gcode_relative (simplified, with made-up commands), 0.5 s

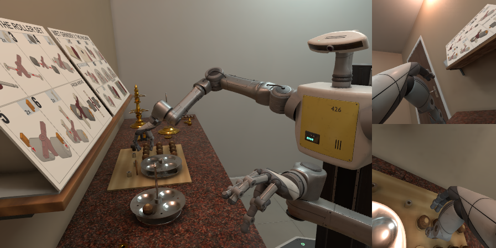R 611 -661 75, 0 1 -100, 72 -69 -1, 48, tips 13 19 134, 26 83 136, 7 83 135, -11 43 71. L 722 212 237, 89 2 -46, -44 -23 -87, 104, tips 9 10 133, 25 -111 135, 7 -113 136, -11 -44 71. Base. Camera 1027 575 558, -46 -85 -27, -87 49 -5

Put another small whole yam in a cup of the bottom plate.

T1 G91 G1 X0.3 Y1.5 Z-1.2 A0.0 B0.0 C0.0 S47.9
